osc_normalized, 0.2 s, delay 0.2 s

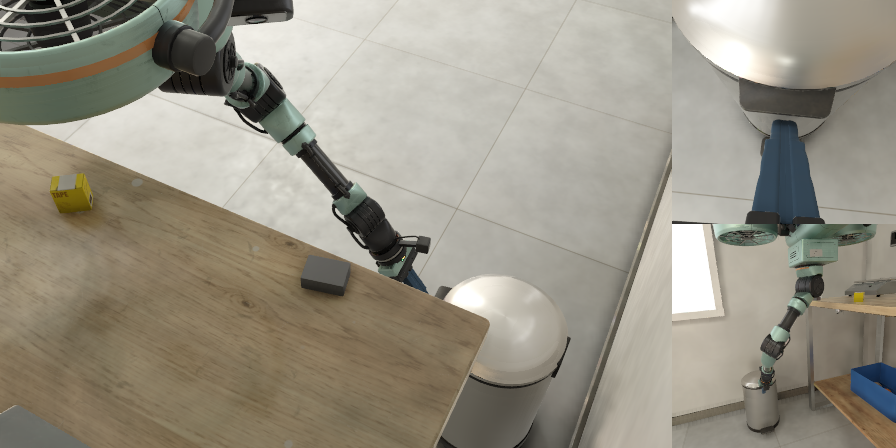R 368 199 335, 58 4 -82, 3 -100 -3, 0. Camera 611 -604 1558, -32 56 -77, 88 47 -1

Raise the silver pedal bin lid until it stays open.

[0.015, 0.004, 0.162, 0.000, 0.000, 0.000, 1.00]
